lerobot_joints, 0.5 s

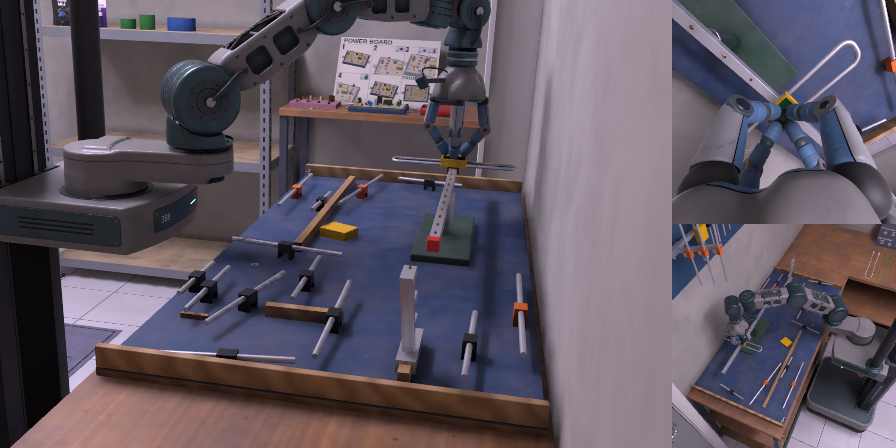R joints -8 -30 48 50 0 82 -54, 628 331 160, 0 0 -100, -2 100 0, 16, tips 0 -19 156, 18 0 155, 0 16 154, -17 0 155. Torso joints 583. Base. Camera 714 -1145 445, -20 93 -29, 97 22 3
{"j1.pos": -7.9, "j2.pos": -29.5, "j3.pos": 47.8, "j4.pos": 49.7, "j5.pos": 0.2, "j6.pos": 82.3, "j7.pos": -53.8, "grip.pos": 10, "thumb_x.pos": 0.0, "thumb_y.pos": -18.8, "thumb_z.pos": 155.6, "index_x.pos": 17.5, "index_y.pos": 0.0, "index_z.pos": 155.3, "middle_x.pos": 0.0, "middle_y.pos": 16.2, "middle_z.pos": 154.3, "ring_x.pos": -17.2, "ring_y.pos": 0.0, "ring_z.pos": 155.3, "t1.pos": 582.7, "forward.pos": 0.0, "left.pos": 0.0, "turn_left.pos": 0.0}

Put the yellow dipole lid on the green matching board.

{"j1.pos": 0.7, "j2.pos": -39.4, "j3.pos": 33.5, "j4.pos": 70.7, "j5.pos": -0.9, "j6.pos": 75.8, "j7.pos": -35.2, "grip.pos": 50, "thumb_x.pos": 0.0, "thumb_y.pos": -49.9, "thumb_z.pos": 157.7, "index_x.pos": 49.9, "index_y.pos": 0.0, "index_z.pos": 157.3, "middle_x.pos": 0.0, "middle_y.pos": 50.4, "middle_z.pos": 157.6, "ring_x.pos": -49.6, "ring_y.pos": 0.0, "ring_z.pos": 157.3, "t1.pos": 582.7, "forward.pos": 0.0, "left.pos": 0.0, "turn_left.pos": 0.0}
